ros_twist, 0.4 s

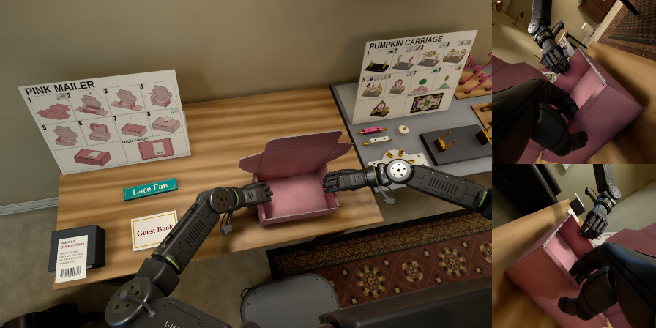R 432 -105 66, 23 27 -93, 0 96 28, 28, tips 12 20 104, 18 61 105, 3 58 105, -11 59 102, -23 62 92. L 438 137 67, 23 -27 -94, 1 96 -27, 24, tips 11 -23 103, 17 -59 104, 4 -60 104, -10 -60 102, -23 -63 92. Base. Camera 176 286 925, 41 -14 -90, -20 -98 6

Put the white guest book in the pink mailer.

right_twist: {linear: {x: 0.036, y: -0.092, z: 0.054}, angular: {x: 0.35, y: 0.09, z: -0.29}}
right_gripper: {position: 0.048}
right_thumb: {thumb_x: 0.001, thumb_y: -0.013, thumb_z: 0.001}
right_index: {index_x: 0.000, index_y: 0.007, index_z: 0.001}
right_middle: {middle_x: 0.000, middle_y: 0.013, middle_z: 0.003}
right_ring: {ring_x: 0.000, ring_y: 0.015, ring_z: 0.000}
right_little: {little_x: 0.001, little_y: 0.009, little_z: 0.001}
left_twist: {linear: {x: -0.004, y: 0.073, z: 0.055}, angular: {x: 0.00, y: 0.14, z: 0.43}}
left_gripper: {position: 0.066}
left_thumb: {thumb_x: 0.001, thumb_y: 0.051, thumb_z: 0.003}
left_index: {index_x: 0.000, index_y: -0.049, index_z: 0.002}
left_middle: {middle_x: 0.000, middle_y: -0.049, middle_z: 0.002}
left_ring: {ring_x: 0.000, ring_y: -0.044, ring_z: 0.001}
left_little: {little_x: 0.002, little_y: -0.035, little_z: -0.004}
cmd_vel: {linear: {x: 0.000, y: 0.000}, angular: {z: 0.000}}
